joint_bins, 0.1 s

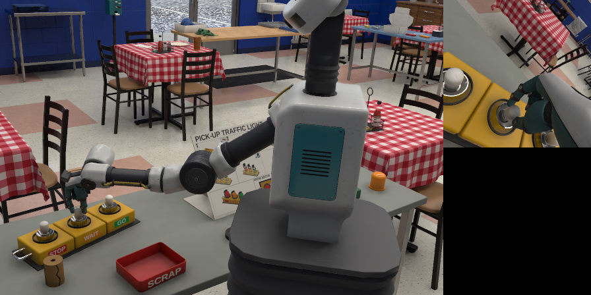R joints 46 -2 41 -23 -56 38, 674 -264 98, 1 0 -100, 87 -50 0, 4, tips 3 32 125, 27 58 126, 7 45 70, -10 42 62, -21 41 56. Torso joints 450. Base. Camera 20 985 854, 16 -92 -37, -98 -18 4

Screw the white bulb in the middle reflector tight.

128 128 128 128 128 128 0 129 128 127 126 128 127 128 128 128 128 128 128 128 128 128 128 128 128 128
